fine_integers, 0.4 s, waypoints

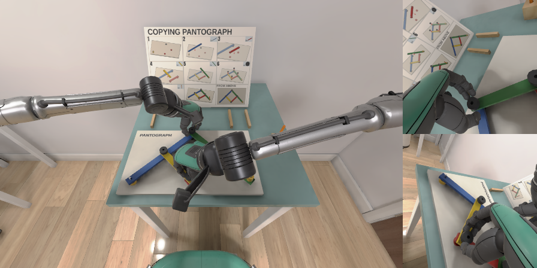R 355 32 58, 0 -1 -100, 69 73 -1, 16, tips 15 32 124, 24 63 125, 6 62 124, -10 42 56, -22 41 51. L 524 34 59, -1 1 -100, -82 57 1, 29, tips 15 -25 124, 24 -69 125, 7 -69 125, -10 -40 66, -21 -39 59. Base. Head 0 40. Camera 155 0 473, 64 0 -77, 0 -100 0
35496,3237,5758,-11591,-29184,118,1601,1453,3170,12361,2399,6313,12503,551,6230,12420,-975,4210,5607,-2198,4146,5068,52438,3427,5863,14480,-27864,-201,2940,1458,-2471,12405,2353,-6877,12524,666,-6945,12509,-983,-4014,6575,-2147,-3885,5948,0,0,0,7,7048

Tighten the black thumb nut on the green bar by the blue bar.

35585,3331,5746,-22297,-22026,15,119,1759,4872,11763,2263,5400,12188,533,5443,12119,-1077,4283,5529,-2166,4149,5060,52543,3342,5803,22897,-21528,-87,2963,1476,-2516,12410,2349,-6870,12525,668,-6947,12510,-985,-4014,6590,-2129,-3895,5992,-1,17,2,9,7048
